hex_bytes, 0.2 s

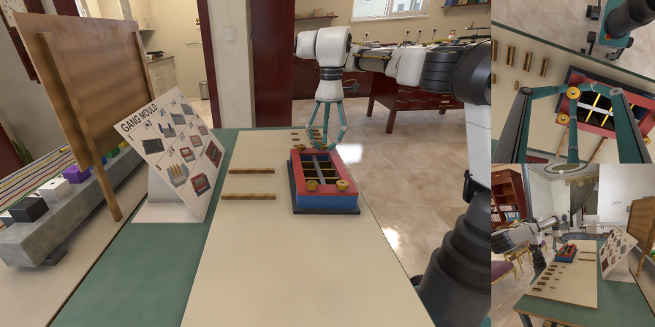R 229 330 706, 0 100 0, -28 0 -96, 21, tips 0 -17 198, 15 8 199, -15 9 198. Base. Camera 417, -3 47 88, 100 6 0

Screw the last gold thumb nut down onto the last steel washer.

8087FF7F27FF808580E0D80077D8278C2841841758867840800800800
